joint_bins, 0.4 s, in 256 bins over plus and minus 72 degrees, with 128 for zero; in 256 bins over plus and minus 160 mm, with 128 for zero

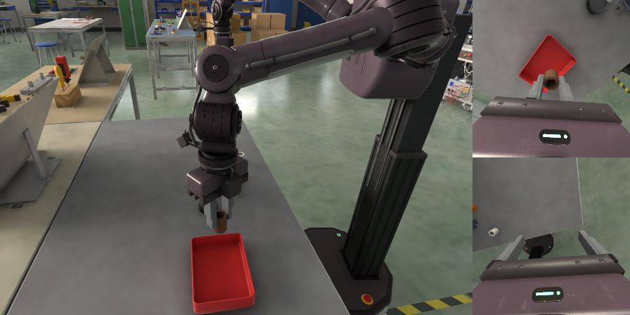R joints -56 143 55 83 -81 28 130, 553 -267 1125, 0 0 -100, 0 -100 0, 110. L joints 112 52 -135 63 -71 24 53, 541 492 1009, 0 0 -100, -73 -68 1, 29. Torso joints 804. Camera 523 923 1400, -3 -86 -51, -100 2 2

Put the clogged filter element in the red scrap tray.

128 128 128 128 128 128 128 255 106 128 143 112 132 124 118 56 128
